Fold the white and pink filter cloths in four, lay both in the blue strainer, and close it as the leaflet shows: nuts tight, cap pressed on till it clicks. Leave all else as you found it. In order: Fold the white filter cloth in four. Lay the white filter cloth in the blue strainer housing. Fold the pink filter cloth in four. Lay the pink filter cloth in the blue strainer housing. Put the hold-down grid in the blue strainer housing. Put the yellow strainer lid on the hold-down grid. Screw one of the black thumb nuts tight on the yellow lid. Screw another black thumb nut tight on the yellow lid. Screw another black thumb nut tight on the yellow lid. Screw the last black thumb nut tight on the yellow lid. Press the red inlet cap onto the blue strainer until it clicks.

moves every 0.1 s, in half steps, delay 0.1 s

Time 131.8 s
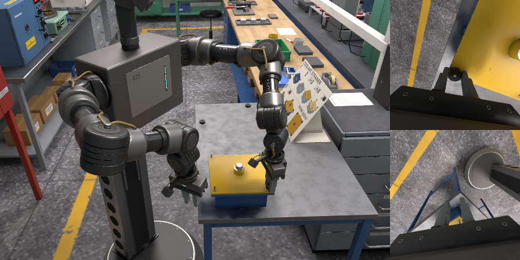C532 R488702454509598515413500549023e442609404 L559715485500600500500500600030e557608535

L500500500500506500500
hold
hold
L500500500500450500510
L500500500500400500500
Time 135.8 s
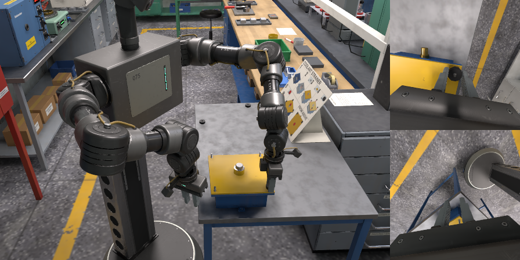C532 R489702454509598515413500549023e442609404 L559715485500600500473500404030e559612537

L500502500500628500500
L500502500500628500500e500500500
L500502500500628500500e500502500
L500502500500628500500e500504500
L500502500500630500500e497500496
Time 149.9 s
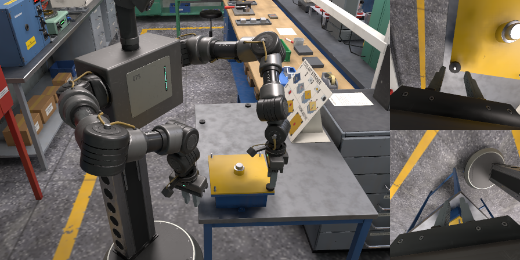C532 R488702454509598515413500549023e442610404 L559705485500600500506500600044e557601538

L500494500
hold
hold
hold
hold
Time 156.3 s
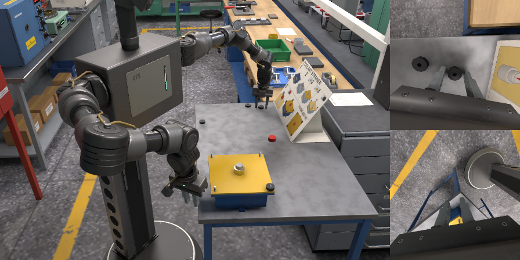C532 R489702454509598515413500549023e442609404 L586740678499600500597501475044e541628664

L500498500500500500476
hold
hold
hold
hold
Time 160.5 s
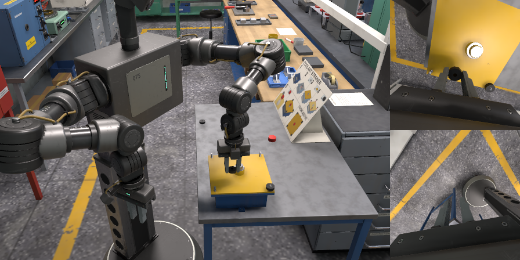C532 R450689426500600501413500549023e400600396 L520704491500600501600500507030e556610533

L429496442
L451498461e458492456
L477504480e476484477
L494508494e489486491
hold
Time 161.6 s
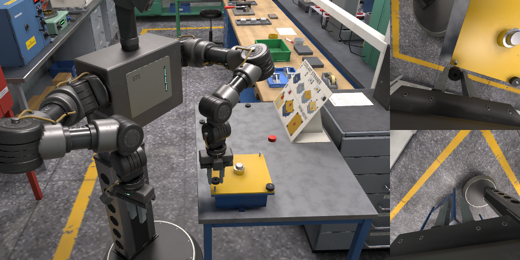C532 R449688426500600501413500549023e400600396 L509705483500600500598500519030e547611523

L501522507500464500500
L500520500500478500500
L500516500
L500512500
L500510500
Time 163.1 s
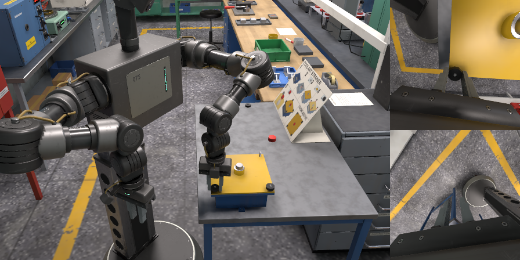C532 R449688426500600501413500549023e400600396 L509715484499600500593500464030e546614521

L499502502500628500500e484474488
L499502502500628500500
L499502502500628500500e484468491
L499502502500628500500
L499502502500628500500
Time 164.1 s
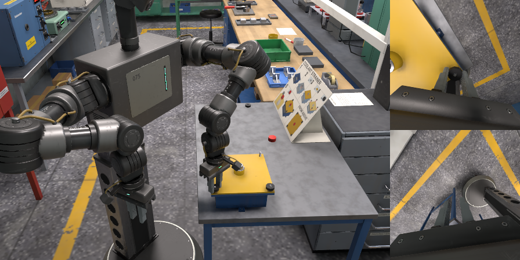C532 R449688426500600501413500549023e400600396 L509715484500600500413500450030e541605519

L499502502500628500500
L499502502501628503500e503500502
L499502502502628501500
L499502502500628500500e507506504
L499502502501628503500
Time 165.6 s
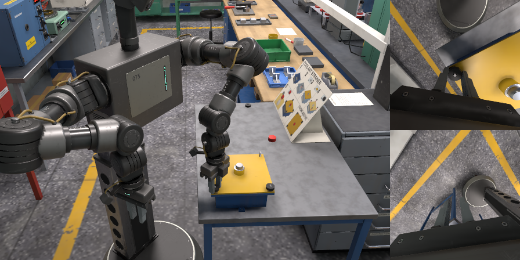C532 R449688426500600501413500549023e400600396 L509715484500600500566500575030e538602517

L500500500500500500500
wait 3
L499502502500448500510
L499504502500398500509
L501504503502374501500
L502502501500374500500
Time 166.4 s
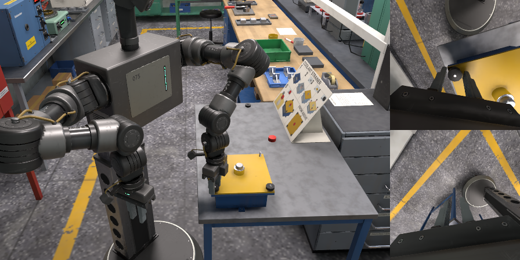C532 R449688426500600501413500549023e400600396 L509716485500600500528500596040e541606519

L500500500500372500500
L500500500501370498500e514522508
L500500500501372498500
L500500500501372498500
L500500500500372500500
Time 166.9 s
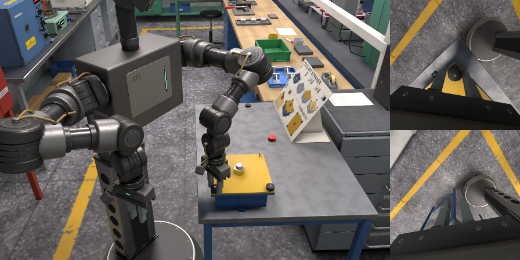C532 R449688426500600501413500549023e400600396 L509716485500600501426500567039e545613521

L500500500500372500500
L499500502500372500500
L499500502501372498500e509522505
L500500500501372498500
L500500500501372498500
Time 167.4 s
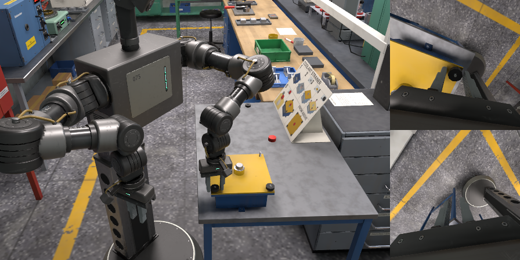C532 R450688426500600501413500549023e400600396 L509716485499600500407500462039e548620523

L500500500501370498500e501508503
Re500498500 L499500502500372500500e498498499
L500500500500372500500e498488499
Re502496501 L499500502500372500500e498498499
Re500500500 L500500500501372498500e500504500
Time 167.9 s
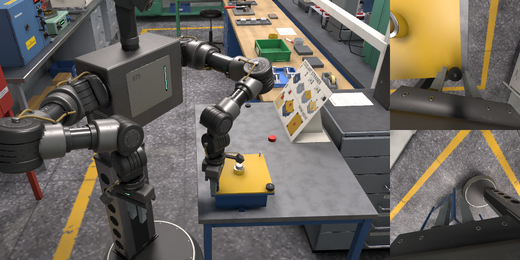C532 R450688426500600501413500549023e401599396 L509716484499600500494500400039e548621523

L500500500501370498500e499500497
L500500500500372500500
L500500500500372500496e502504501
Re502498501 L499500502500372500500e500498500
L502498501501388498461e496486495
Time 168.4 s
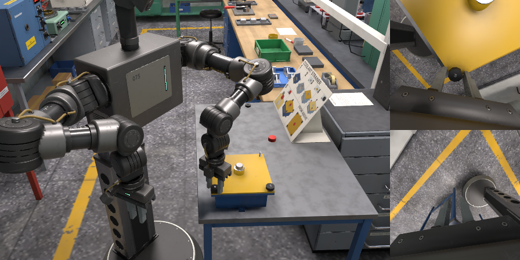C532 R450688426500600501413500549023e401599396 L509716484500600500588500452036e548621523

L499500502500472500500
L500500500500564500490e496474495
L500500500500616500500
L500500500500628500500
L499500502502628501500e489474491
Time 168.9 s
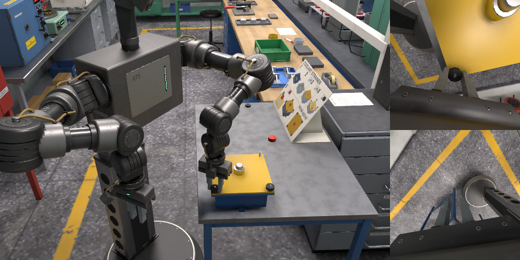C532 R449688426500600501413500549023e400599396 L509716484500600500576500436030e546616522

L499500502500628500500
L499500502500628500500e488466493
L499500502502630501500
L499500502502628501500
L499500502500628500500e484472491
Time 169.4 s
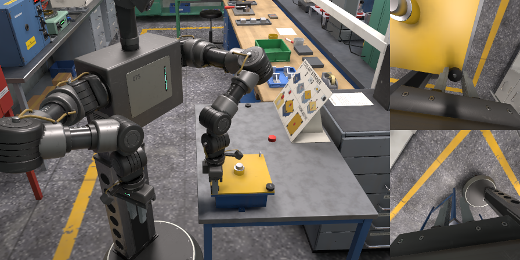C532 R450688426500600501413500549023e400599397 L509716484500600500474500403030e543609520

L499500502502628501500
L499500502502628501500e493490496
L499500502500628500500
L499500502500628500500e503502502
L499500502500628500500
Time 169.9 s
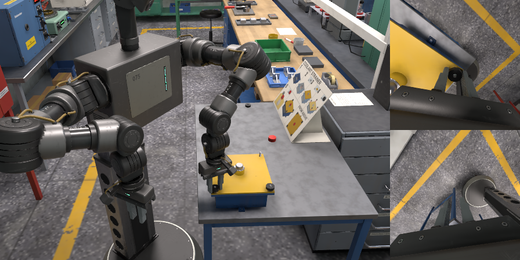C532 R450688426500600501413500549023e400599396 L509716484500600500402500481030e541606518

L501500503500628500500e503506502
L501500503500628500500
L501500503500626500500e505508503
L501500503502630501500
L501500503502628501500e503502502
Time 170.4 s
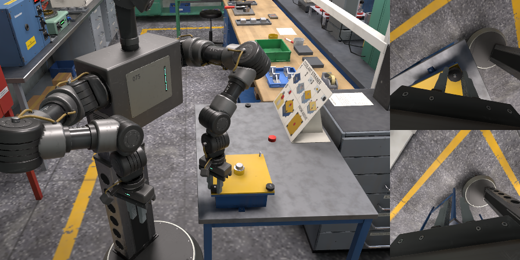C532 R449688426500600501413500549023e400599397 L509716484500600500440500580030e541606518

L501500503500628500500
L501500503500628500500e505504503
L502500501500628500500
L502500501500618500500
L502500501500578500500
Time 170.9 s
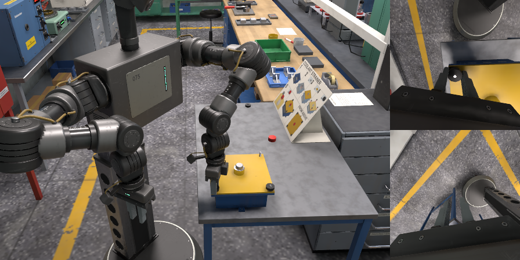C532 R450688426500600501413500549023e400599396 L509716484500600500546500589030e540604518

hold
L502500501500506500500
hold
hold
L502500501500450500510
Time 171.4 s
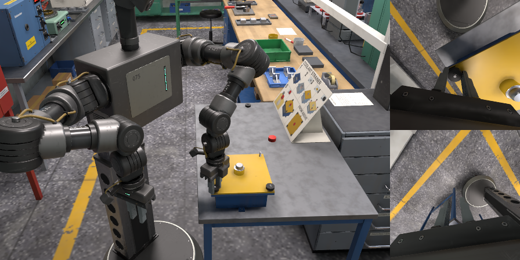C532 R449688426500600501413500549023e400599396 L509716484500600500566500575030e539604518

L502500501501400498509
L502500501500372500500
L500500500500370500500
L499500502500372500500
L497500501502372501500
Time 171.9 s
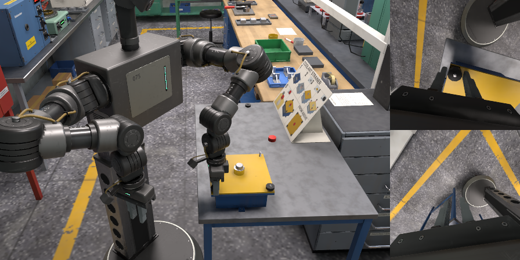C532 R450688426500600501413500549023e400599396 L509716485500600500473500596039e544610520

L500500500500372500500
L500500500501372498500
L499500502501372498500
L500500500500372500500
L500500500500372500500e509524508
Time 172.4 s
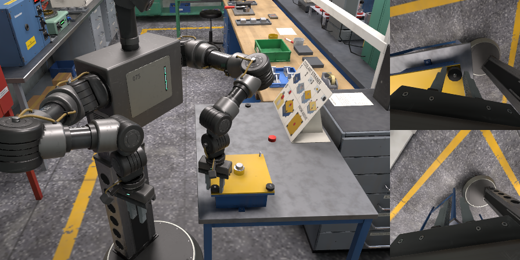C532 R450688426500600501413500549023e400599396 L509716485500600500401500517039e547618522

L500500500500372500500
L500500500501372498500e502512501
L499500502501372498500e501502498
L499500502501372498500
Re500502500 L499500502500372500500e498496499
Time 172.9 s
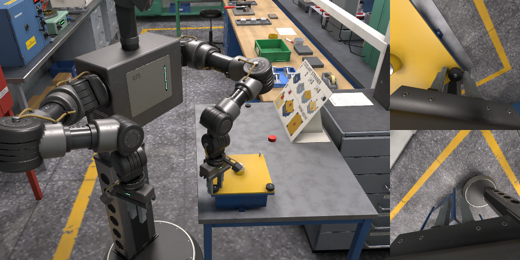C532 R449689426500600501413500549023e400599396 L509716485500600500442500419039e548622523

L500500500500370500500
Re502500501 L501498498501372498500e498498499
Re500502500 L500500500500372500500e498498499
L500498500500372500500
Re500504500 L499500502500372500500e498494499
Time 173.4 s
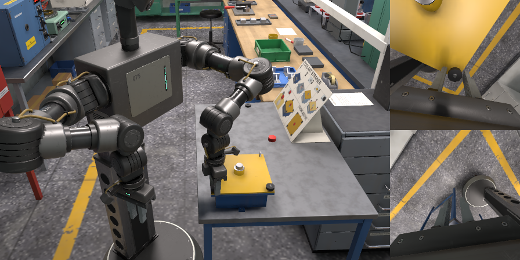C532 R450688426500600501413500549023e400600396 L509716484500600500548500413039e548622523

L499502502500372500496
L500500500501372498500e497498496
Re502500501 L499500502502388501461e497494498
L500498500500472500500
L500498500500564500490
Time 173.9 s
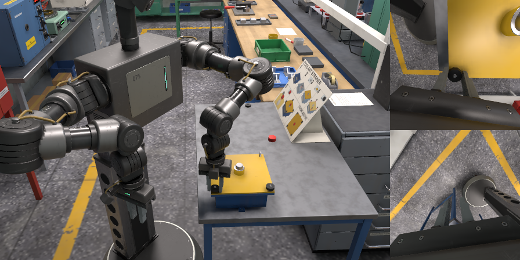C532 R450688426500600501413500549023e400600396 L509716484500600500598500481031e548620523

L500498500500616500500e491474492
L500498500500628500500
L500498500500630500500e487466490
L499498502499630502500
L499498502499628502500
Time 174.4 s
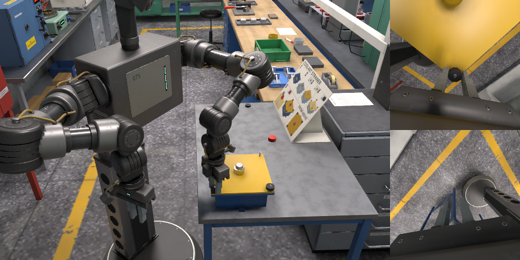C532 R450688426500600501413500549023e400600396 L509716484500600500530500405031e545613521

L499498502500626500500e484470491
L499498502500628500500
L499498502500628500500
L499498502500628500500
L499498502500628500500e493486496
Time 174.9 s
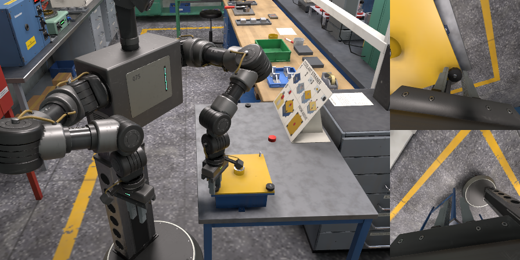C532 R450688426500600501413500549023e400600396 L509716484500600500427500431031e541607519

L499498502500628500500
L499498502500628500500e502500501
L499498502500628500500
L501498503499628502500e504502505
L501498503499630502500e500502500
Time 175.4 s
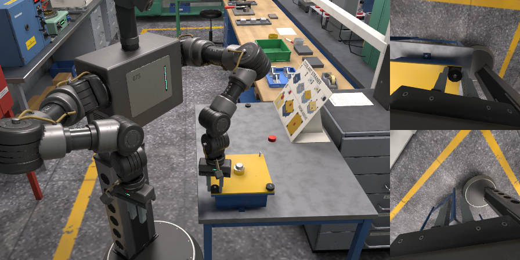C532 R450688426500600501413500549023e400600396 L509716484500600500407500536031e540606518

L501498503502628501500e507506504
L501498503502628501500
L501498503500628500500e502506501
L501498503500628500500
L501498503500628500500e500504500
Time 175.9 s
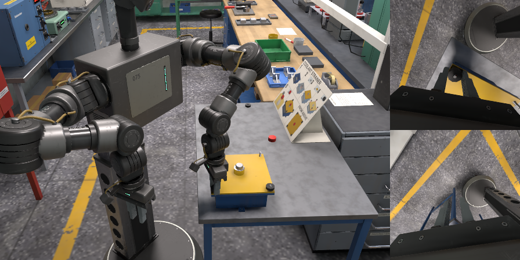C532 R450688426500600501413500549023e400600396 L509716484500600500492500600031e541606518

L502498501500630500500
L502498501500620500500
L502498501500578500500
L502498501500532500500
hold
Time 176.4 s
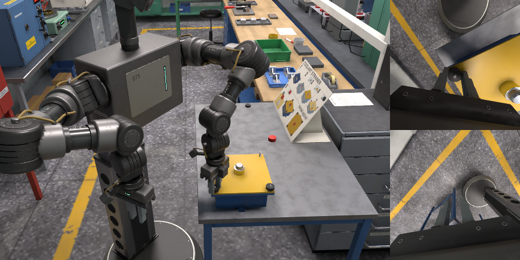C532 R449688426500600501413500549023e400600396 L509716484500600500566500575031e539604518

hold
hold
L500498500500450500510
L500498500500400500508
L502498501500374500500
L501500503500372500500
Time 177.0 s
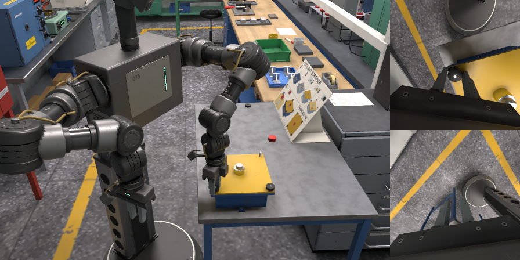C532 R449688426500600501413500549023e400600396 L509716484500600500528500596039e542608519

L499500502500370500500
L497500501500372500500
L500502500500372500500
L500500500500374500500
L500500500500372500500e508524507
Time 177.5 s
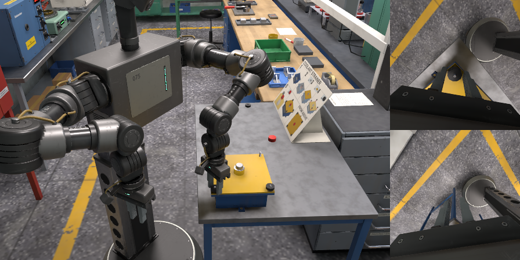C532 R449688426500600501413500549023e400600396 L509716484500600500426500567039e546616522

Re503498502 L500500500500370500500
L499500502503370499500
L500498500501372498500
L499504502500372500500
Re500502500 L500500500500372500500e502506501
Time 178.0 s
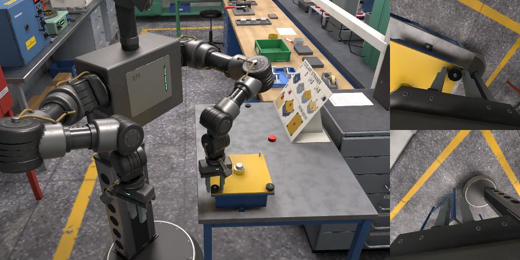C532 R449688426500600501413500549023e400600396 L509716484500600500408500462039e548622523

L500500500500372500500
L500498500501372498500e497490498
Re500502500 L499500502500372500500e498496499
L500498500501372498500e499500497
Re500500500 L500500500500372500500e498500499
